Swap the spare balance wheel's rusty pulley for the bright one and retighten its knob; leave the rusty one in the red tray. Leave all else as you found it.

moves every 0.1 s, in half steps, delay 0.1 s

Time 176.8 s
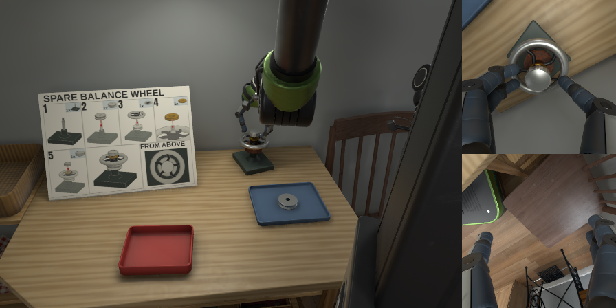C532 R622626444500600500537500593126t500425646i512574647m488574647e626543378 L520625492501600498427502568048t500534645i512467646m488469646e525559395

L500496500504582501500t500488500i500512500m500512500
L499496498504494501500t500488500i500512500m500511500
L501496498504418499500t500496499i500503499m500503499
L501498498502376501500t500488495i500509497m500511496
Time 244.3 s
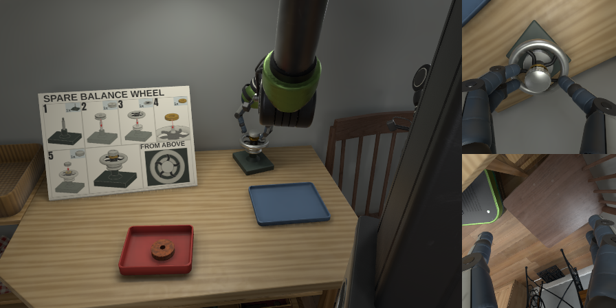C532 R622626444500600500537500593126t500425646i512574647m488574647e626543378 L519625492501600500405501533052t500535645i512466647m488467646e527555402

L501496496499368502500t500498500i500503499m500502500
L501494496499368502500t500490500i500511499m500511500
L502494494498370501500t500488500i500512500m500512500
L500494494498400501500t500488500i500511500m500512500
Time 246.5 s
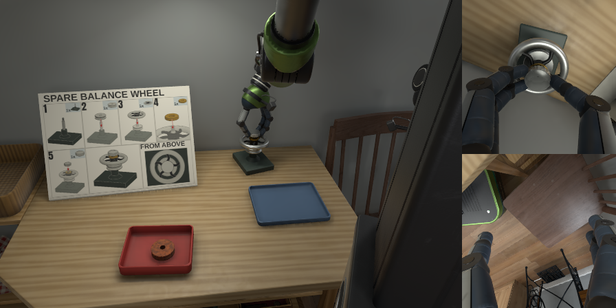C532 R622626444500600500537500593126t500425646i512574647m488574647e626543377 L519625492501600500406501465027t500522644i512478646m488478646e527548412

L501492496501630502500
L501492496501630502500
L501492496501630502500
L501492496502630501500
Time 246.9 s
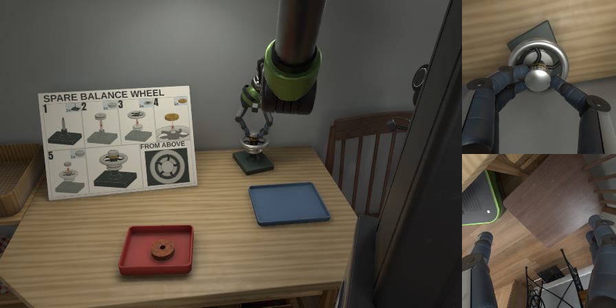C532 R622626444500600500537500593126t500425646i512574647m488574647e626543377 L520625492501600499406501534027t500522644i512478646m488479646e526557399

L501492496502630501500t500488496i500510497m500510497
L501492496504632501500t500496499i500503499m500503499
L501492496504630501500t500501500i500499500m500499500
L501492498504570501500t500501500i500497500m500497500
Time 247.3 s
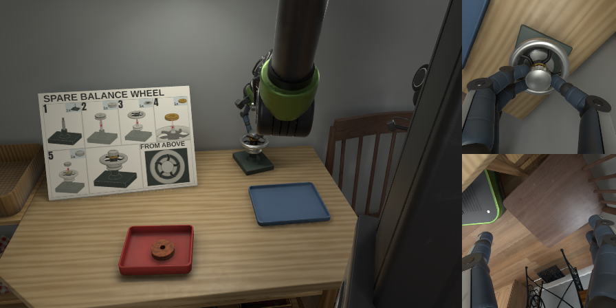C532 R622626444500600500537500593126t500425646i512574647m488574647e626543377 L520625492501600498451502587028t500524645i512478646m488479646e523562390

L499494498504490501500t500502500i500496500m500496500
L501496498502418501500t500503499i500495500m500495500
L501498498502376501500t500511500i500489500m500489500
L500498500502358501500t500512500m500490500
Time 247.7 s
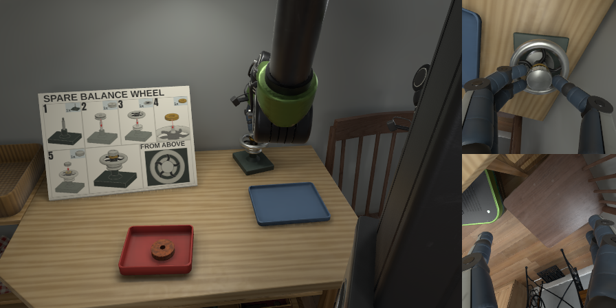C532 R622626443500600500537500593126t500425646i512574647m488574647e626543378 L520625491501600499448501586036t500528645i512474646m488474646e524561392

L498496499501352502500t500508500
L496494499501350502500t500502500
L497494497501350504500i500501500m500501500
L499494496499350504500t500491500i500509500m500510500
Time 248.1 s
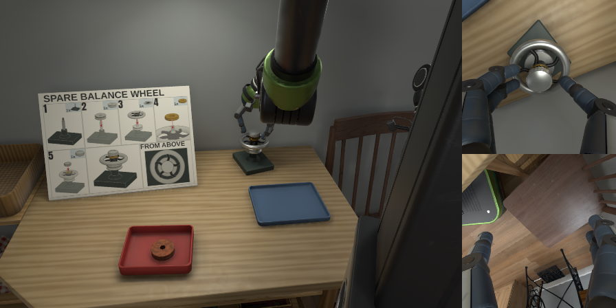C532 R622626444500600500537500593126t500425646i512574647m488574647e626543378 L520625492502600500403502522054t500537645i512466646m488466646e527554404

L502494494497352503500t500488500i500512500m500512500
L500494494498408501500t500488500i500512500m500512500
L497494495498496501500t500489500i500511500m500512500
L499496496498576501500t500490500i500504500m500505500
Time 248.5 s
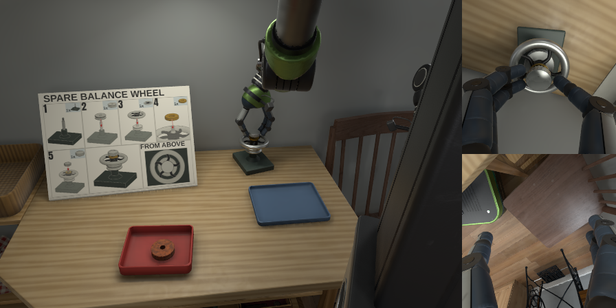C532 R622626444500600500537500593126t500425646i512574647m488574647e626543377 L520625492500600501410501456031t500525645i512477646m488477647e527546415

L499496496500622500500t500498499m500503499
L501498496500642500500t500492497i500508497m500507497
L501498496501650502500t500485494i500513495m500513495
L501498498501652502500t500484493i500514495m500514495
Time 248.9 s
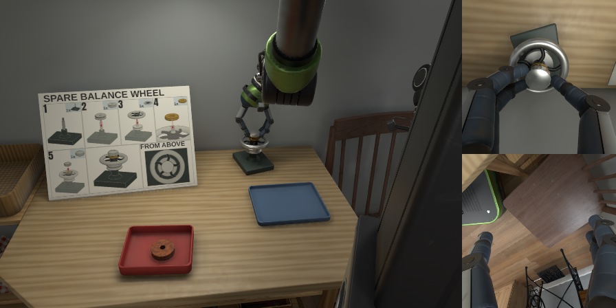C532 R622626444500600500537500593126t500425646i512574647m488574647e626543377 L520625492502600500401502515028t500524645i512478646m488479647e527555402

L501496498501652502500t500483494
L501496498502648501500t500492498i500506499m500506499
L501496498504644501500t500500501i500499500m500499500
L501496498506604502500t500502500i500498500m500498500
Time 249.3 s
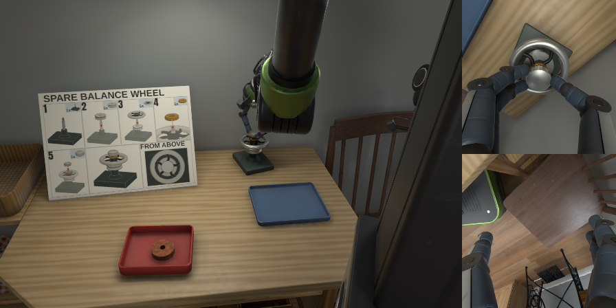C532 R622626444500600500537500593126t500425646i512574647m488574647e626543378 L520625492501600498444502583028t500524645i512479646m488479646e523561391

L501496498506524502500t500503500i500496500m500496500
L499496498504444501500t500503500i500496500m500496500
L501498498502390501500t500509500i500491500m500490500
L498498499502364501500t500510500i500490500m500489500
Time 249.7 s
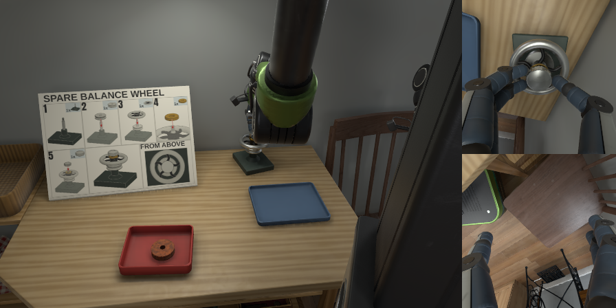C532 R622626443500600500537500593126t500425646i512574647m488574647e626543378 L520625491500600499454501589035t500528645i512475646m488475647e524561391

L500496500502354501500t500508500
L498494499501352502500t500503500i500495500
L499494498501350502500
L499494498499350504500t500494500i500506500m500506500
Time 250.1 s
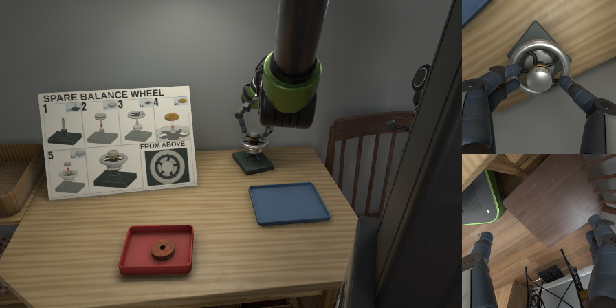C532 R622626444500600500537500593126t500425646i512574647m488574647e626543378 L520625491502600500405502530053t500536645i512466646m488465646e527555402

L499494496499350502500t500488500i500512500m500512500
L499494496497378503500t500488500m500512500
L500494494498460501500t500488500i500512500m500512500
L499494496498546501500t500497500i500501500m500501500
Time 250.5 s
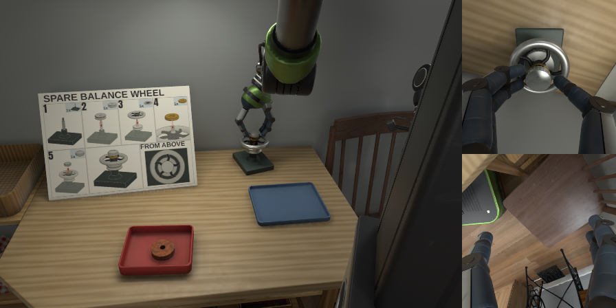C532 R622626444500600500537500593126t500425646i512574647m488574647e626543377 L520625492500600501410501457032t500525645i512476646m488476647e527545416

L501496496498608499500t500494498i500504499m500504499
L501496496500636500500t500488495i500510497m500509497
L501496498502646501500t500483493i500514495m500514495
L501496498501650502500
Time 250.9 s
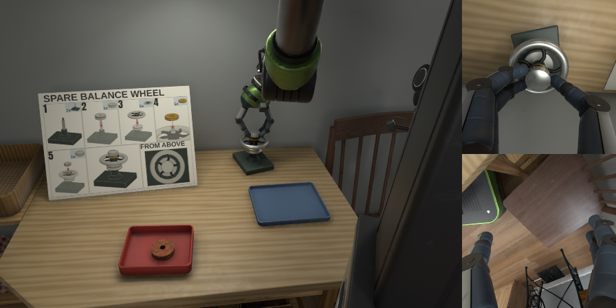C532 R622626444500600500537500593126t500425646i512574647m488574647e626543377 L520625492501600499400501508028t500523645i512478646m488478646e527554403

L502496499501650502500t500483494i500513496m500514496
L502494499503650503500t500488497i500508498m500509498
L502494499504646501500t500497500i500502500m500502500
L502494499504628499500t500501500i500498500m500498500
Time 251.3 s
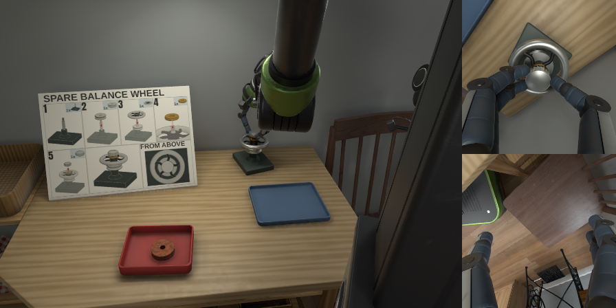C532 R622626444500600500537500593126t500425646i512574647m488574647e626543378 L520625492500600498438502578027t500523645i512479646m488479646e524561391

L500496500504554499500t500502499i500497500m500497500
L500496500504474499500t500502499i500496500m500496500
L501498498502406501500t500504500i500494500m500494500
L501498498502372501500t500511500i500489500m500489500
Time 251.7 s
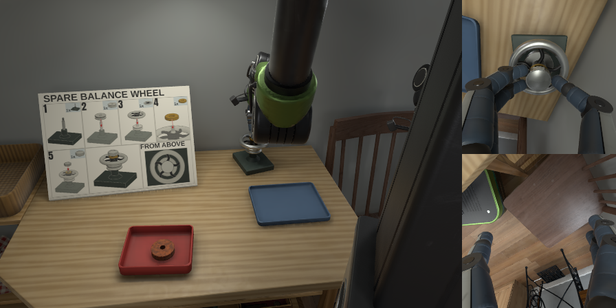C532 R622626443500600500537500593126t500425646i512574647m488574647e626543378 L520625492500600499460501592034t500526645i512476646m488475646e523562390

L500496500502356501500
L498496499501352502500t500507500
L499494498501350502500
L499494496499350504500t500498500i500502500m500503500
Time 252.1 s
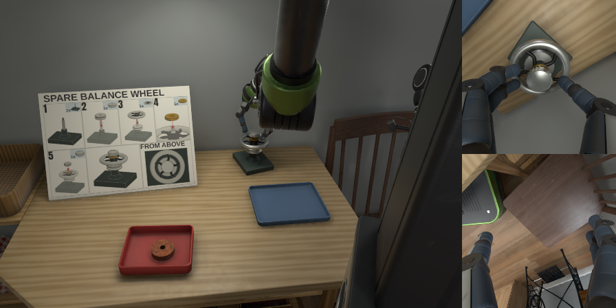C532 R622626444500600500537500593126t500425646i512574647m488574647e626543378 L520625492502600500408502538053t500536645i512466646m488466646e527556401

L499494496499350504500t500489500i500511500m500512500
L500494494498354501500i500512500
L498494493497388503500t500489500i500512500m500512500
L498492493498432501500t500489500i500511500m500511500
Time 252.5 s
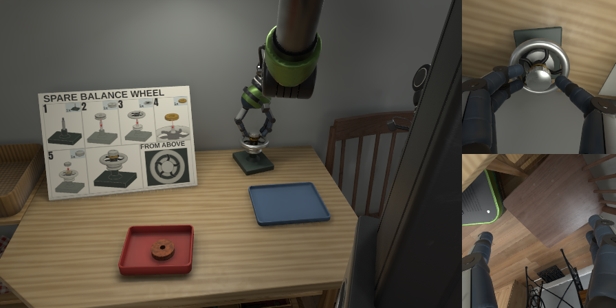C532 R622626444500600500537500593126t500425646i512574647m488574647e626543378 L520625492501600501405501468038t500529645i512473646m488474647e528548413

Lt500491500i500504500m500505500
Lt500497499i500503499m500504498
Lt500491496i500509496m500510496
Lt500485493i500515494m500516494
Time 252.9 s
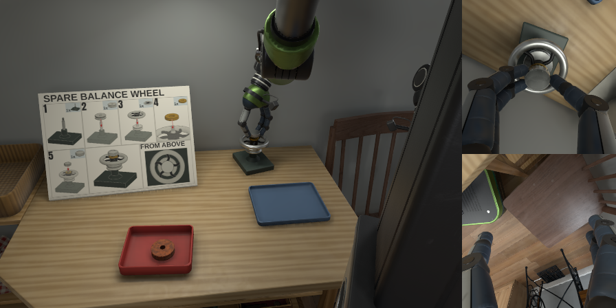C532 R622626444500600500537500593126t500425646i512574647m488574647e626543377 L520625491500600500419500442029t500523646i512477647m488476647e527542419

L501496496500502500500
L501496496500528500500t500484494i500516495m500517494
L501496496500566500500
L501494496500596500500m500516495
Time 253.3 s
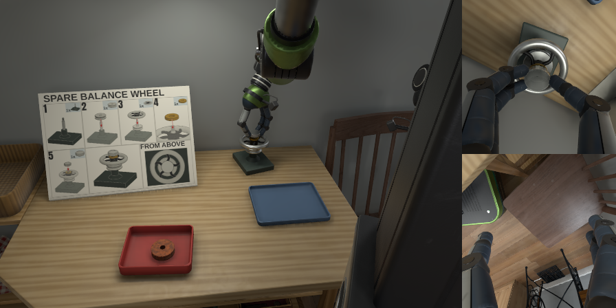C532 R622626444500600500537500593126t500425646i512574647m488574647e626543377 L519625492500600500415500447027t500522644i512478646m488478646e527544416

L501494498500614500500
L501494498499620502500
L501494498501622502500
L501496498501622502500
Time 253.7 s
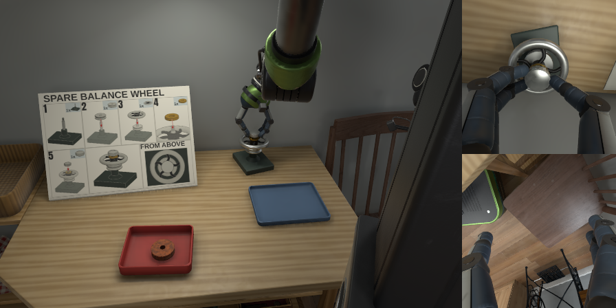C532 R622626444500600500537500593126t500425646i512574647m488574647e626543377 L519625492501600499400501504027t500522644i512478646m488478646e527554405

L501496496502622501500
L501494498502622501500
L501496498502622501500t500486495i500513496m500513496
L502496499502626501500t500494499i500505499m500505499
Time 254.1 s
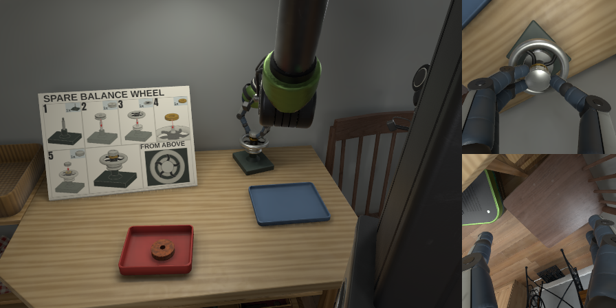C532 R622626444500600500537500593126t500425646i512574647m488574647e626543377 L520625492501600499424501565027t500523644i512479646m488479646e525560394

L503496497502628501500t500501500i500499500m500499500
L501494498504574501500t500501500i500498500m500498500
L499496498504496499500t500502500i500496500m500496500
L501496498504424499500t500502500i500495500m500495500
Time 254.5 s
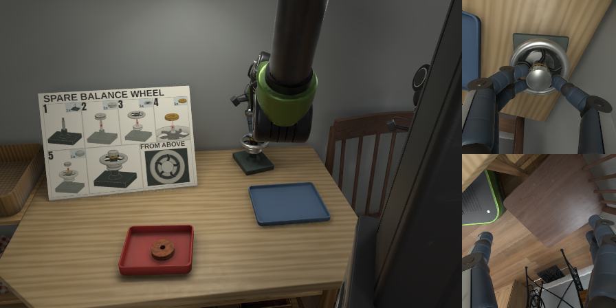C532 R622626444500600500537500593126t500425646i512574647m488574647e626543378 L520625492500600499470501596031t500525645i512477647m488477647e523562389

L501498498502382501500t500511500i500489500m500488500
L501498498502366501500t500513500i500490500m500490500
L498496499501360502500t500509500
L498494499501358502500t500503500i500496500
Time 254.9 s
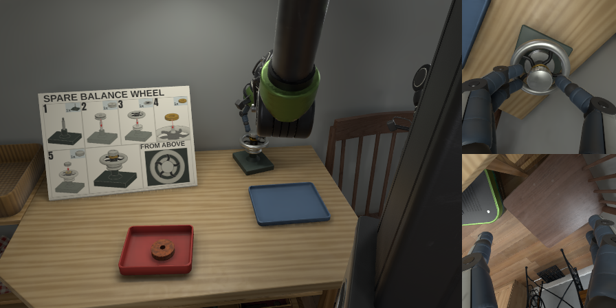C532 R622626444500600500537500593126t500425646i512574647m488574647e626543378 L520625491501600500422501562051t500536645i512468647m488467647e526559396

L499494498499356502500i500501500m500501500
L499494496499356502500t500491500i500510500m500510500
L499494496499358502500t500488500i500512500m500512500
L499494496497412503500t500488500i500512500m500512500
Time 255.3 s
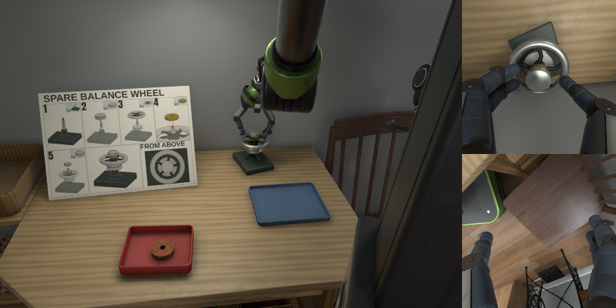C532 R622626444500600500537500593126t500425646i512574647m488574647e626543378 L520625492501600501401501489046t500533645i512470647m488470647e527550410

L499494496498496501500t500488500i500512500m500512500
L499496496498572501500t500490500i500505500m500505500
L499498496500618500500t500498499i500503499m500503499
L499498496500636500500t500491496i500508496m500508496
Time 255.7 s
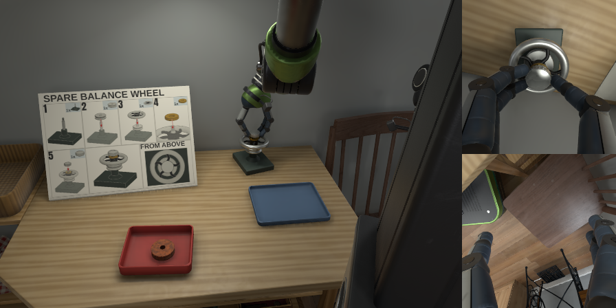C532 R622626444500600500537500593126t500425646i512574647m488574647e626543377 L520625492501600500401501484029t500524646i512478648m488478648e527551408

L501498498499642502500t500485493i500514494m500514494
L501498498501644502500t500484494i500514495
L501496498501644502500t500484494m500514496
L501496498504644501500t500492498i500506499m500506499
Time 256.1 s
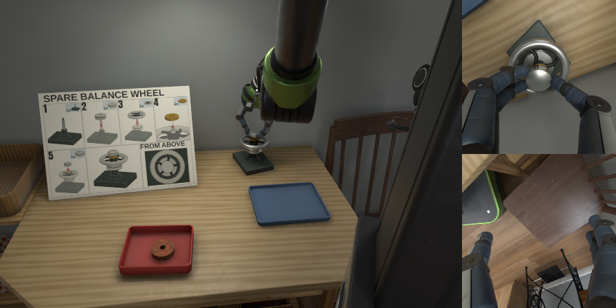C532 R622626444500600500537500593126t500425646i512574647m488574647e626543378 L520625492501600499418502557027t500523645i512479646m488479646e525559395

L501496498504642501500t500501500i500499500m500499500
L501496498504594499500t500502500i500498500m500498500
L501496498504514501500t500502500i500497500m500496500
L500496500504438501500t500503500i500496500m500496500
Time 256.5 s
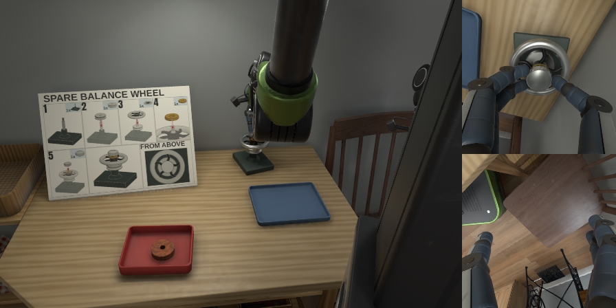C532 R622626444500600500537500593126t500425646i512574647m488574647e626543378 L520625492500600499470501595031t500526645i512478646m488478646e523562389

L501496498502390501500t500509500i500490500m500490500
L498496499502368501500t500512500i500489500m500489500
L498496499501360502500t500508500
L498496499501356502500t500503500
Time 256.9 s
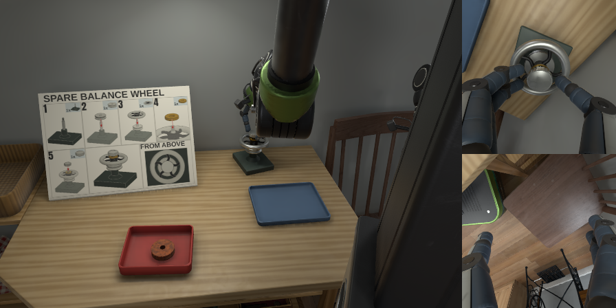C532 R622626444500600500537500593126t500425646i512574647m488574647e626543378 L520625491501600499425502566050t500535645i512468646m488468647e525559396

L499494498501356502500
L499494496501356502500t500493500i500508500m500508500
L499494496499358502500t500489500i500512500m500512500
L499494496497396503500t500489500i500512500m500512500
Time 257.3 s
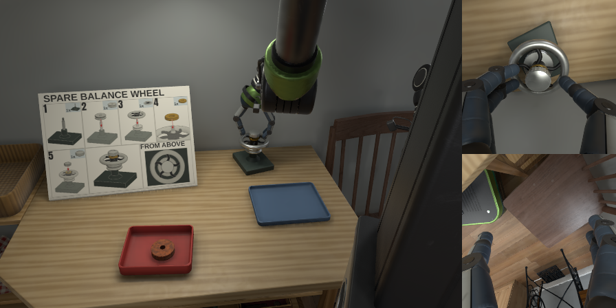C532 R622626444500600500537500593126t500425646i512574647m488574647e626543378 L520625491501600501400501493048t500534645i512469646m488468647e527550409

L499494496498478501500t500489500i500512500m500512500
L501496496498558501500t500489500i500505500m500507500
L501498496500612500500t500501500i500501499m500501499
L499498496500634500500t500495498i500506498m500504498
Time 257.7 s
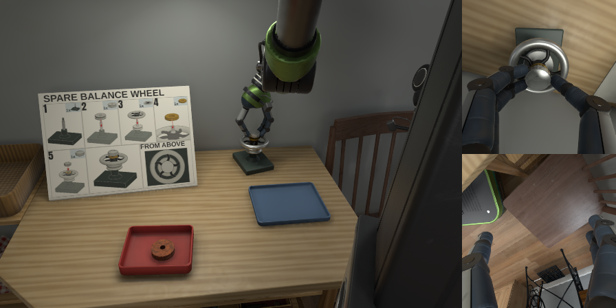C532 R622626444500600500537500593126t500425646i512574647m488574647e626543377 L520625492501600500402501481029t500524646i512477647m488478647e527551409

L501498498499642502500t500488495i500511496m500510496
L500496500501644502500t500483494i500514496m500513496
L500496500501644502500t500484494i500512496
L502496499504644501500t500491497i500506498m500507498
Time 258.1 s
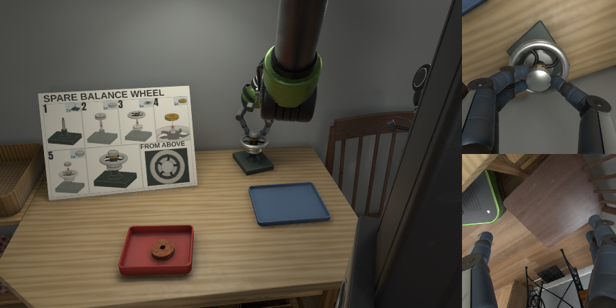C532 R622626444500600500537500593126t500425646i512574647m488574647e626543378 L520625492501600498416502554027t500523645i512479646m488479646e525559396

L502496499504642501500t500499500i500501500m500501500
L502496501504608499500t500502500i500498500m500498500
L500496500504530501500t500502500i500496500m500496500
L500496500504452501500t500503500i500495500m500495500
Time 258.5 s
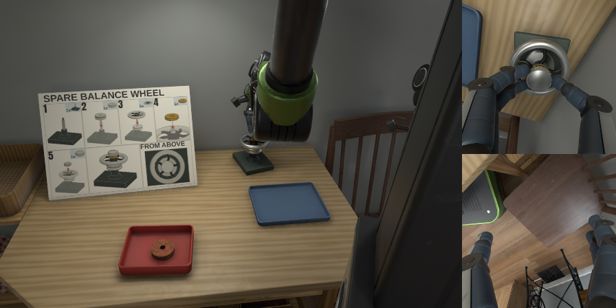C532 R622626444500600500537500593126t500425646i512574647m488574647e626543378 L520625492500600498469501595031t500526645i512478646m488478646e523562389

L501496498502396501500t500507500i500491500m500491500
L501496498502372501500t500510500i500489500m500490500
L498496499502362501500t500508500
L498496499501358502500m500495500
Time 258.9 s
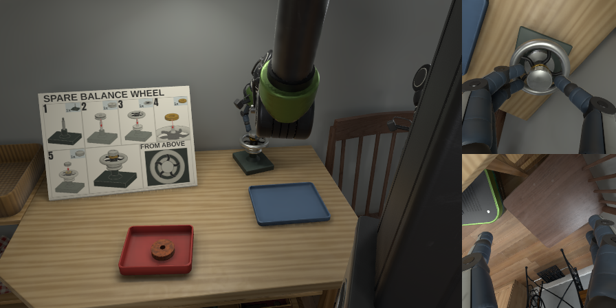C532 R622626444500600500537500593126t500425646i512574647m488574647e626543378 L520625491501600499427502568047t500533645i512469646m488469646e525559395

L499496498501356502500
L499494496501356504500t500494500i500506500m500506500
L499494496499356504500t500489500i500512500m500512500
L500494494497370503500t500489500
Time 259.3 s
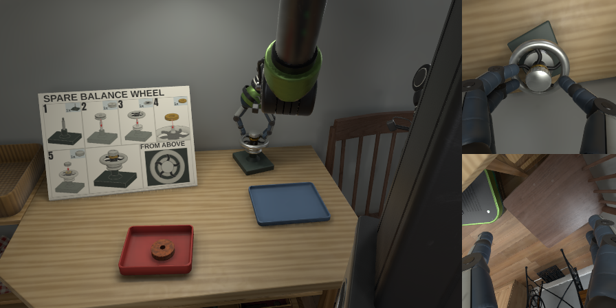C532 R622626444500600500537500593126t500425646i512574647m488574647e626543378 L520625491501600501400501497048t500533645i512468646m488468646e528551409

L497494495498410501500t500489500i500512500m500512500
L498494493498452501500t500489500i500510500m500510500
Lt500498499i500502499m500502499
Lt500493497i500507497m500508497
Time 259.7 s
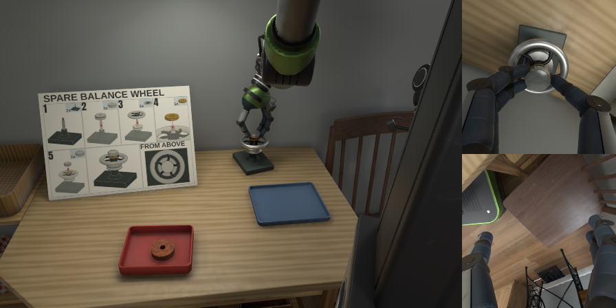C532 R622626444500600500537500593126t500425646i512574647m488574647e626543377 L520625491500600500412500452029t500523645i512477647m488477647e527544416

L501496496500498500500t500486494i500512495m500513495
L501496496t500485494i500513495m500515495
Lt500485495i500515496m500516495
L501496496500514500500m500516495
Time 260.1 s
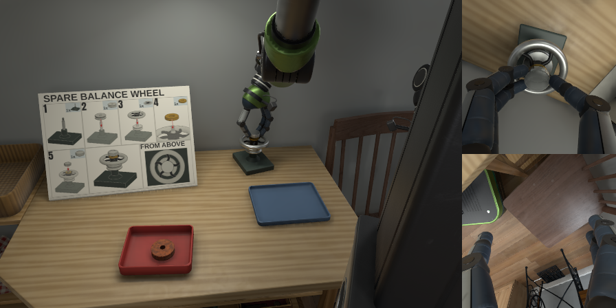C532 R622626444500600500537500593126t500425646i512574647m488574647e626543377 L520625491500600500414500449027t500522644i512478646m488477646e527544417

L501496498500552500500t500485495
L501496498500594500500
L501496498500624500500
L501496498500636500500
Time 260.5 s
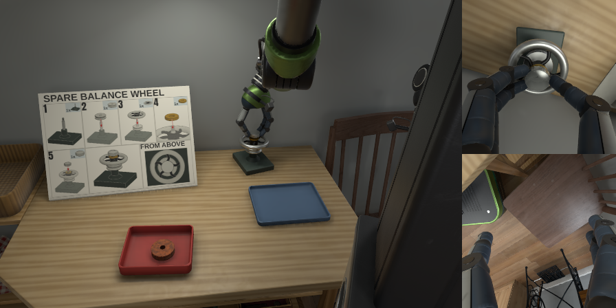C532 R622626444500600500537500593126t500425646i512574647m488574647e626543377 L520625491501600500403501477027t500522644i512478646m488478646e528550410

L501496498502642501500
L501496498502644501500
L502496499502644501500
L502496499504642501500t500489497i500509497m500510497
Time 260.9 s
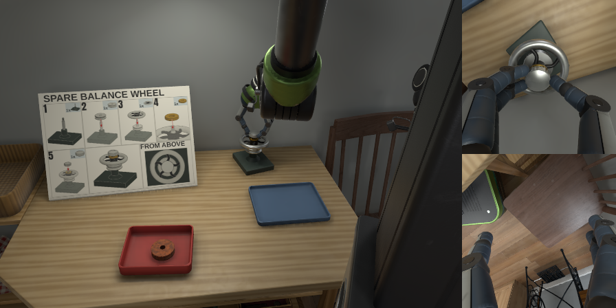C532 R622626444500600500537500593126t500425646i512574647m488574647e626543378 L520625492501600499414502551027t500522645i512479646m488478646e525559396

L502496499504640501500t500497499i500502499m500502499
L502496499504618501500t500501500i500499500m500499500
L501496498504546501500t500502500i500497500m500497500
L501496498502466499500t500502500i500496500m500496500
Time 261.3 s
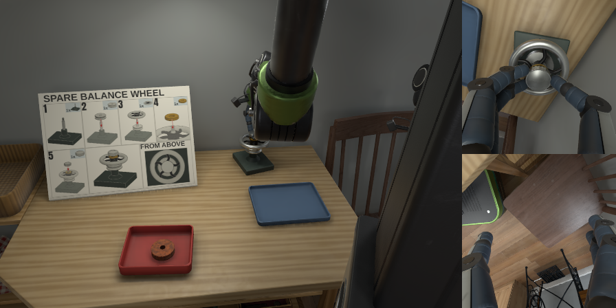C532 R622626444500600500537500593126t500425646i512574647m488574647e626543378 L520625492499600499469501595030t500525645i512478647m488477646e523562389

L501498498502404499500t500505500i500493500m500494500
L501498498502374499500t500512500i500489500m500489500
L501498498502364501500t500513500
L499496498501360502500t500507500
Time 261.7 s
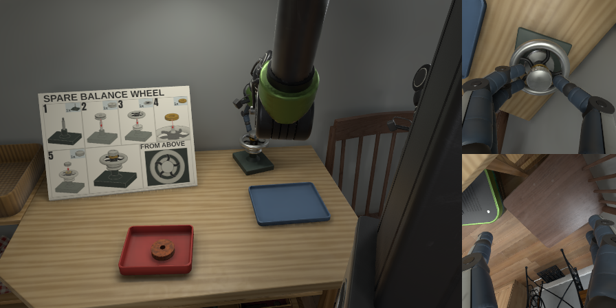C532 R622626444500600500537500593126t500425646i512574647m488574647e626543378 L520625491501600499430501571046t500532645i512470647m488469647e525560394

L499496498501358502500t500501500
L499494498499358504500t500496500i500505500m500505500
L499494496499358504500t500488500i500512500m500512500
L499494496498374501500t500488500i500512500m500512500
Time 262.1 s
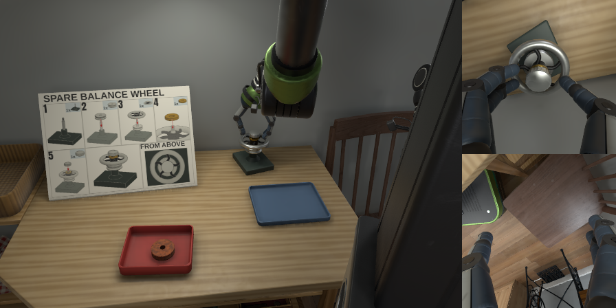C532 R622626444500600500537500593126t500425646i512574647m488574647e626543378 L520625492501600501400501502051t500535645i512468647m488467647e528551408

L499494496498444501500t500489500i500512500m500512500
L499496496498528501500t500489500i500507500m500510500
L499496496500594500500t500496501i500501500m500501500
L499498496500626500500t500495498i500506498m500504498
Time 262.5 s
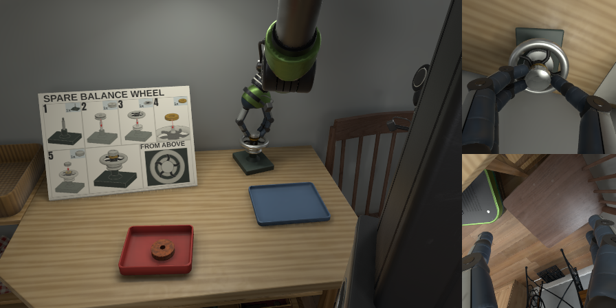C532 R622626444500600500537500593126t500425646i512574647m488574647e626543377 L520625492501600500403501477029t500524646i512477647m488478647e528550410

L501498498500638500500t500489495i500511496m500509496
L501498498501642502500t500483493i500516495m500514495
L501496498501644502500i500514495
L501496498504642501500t500487496i500511497m500511497
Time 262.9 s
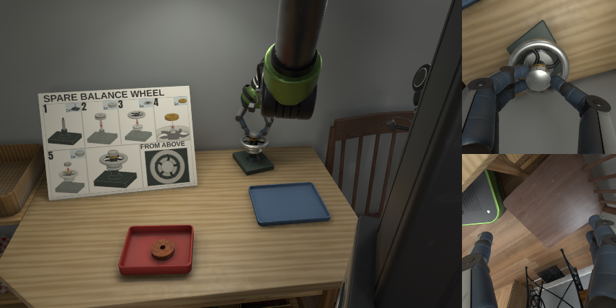C532 R622626444500600500537500593126t500425646i512574647m488574647e626543378 L520625492501600499412502548027t500523645i512479647m488479646e526558397

L502496499504640501500t500496499i500503499m500503499
L502496499504630501500t500501500i500499500m500499500
L501496498504564501500t500502500i500497500m500497500
L500496500504482501500t500503500i500496500m500496500
